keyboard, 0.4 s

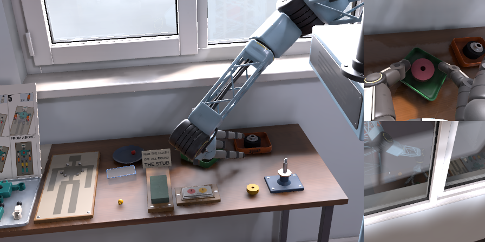R 35 775 1231, 14 58 80, 99 -5 -14, 61, tips 0 -43 176, 30 122 159, 0 42 178, -30 124 157. Camera 824, -2 48 87, 100 4 0

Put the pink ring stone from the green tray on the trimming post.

> a1 f17 x1
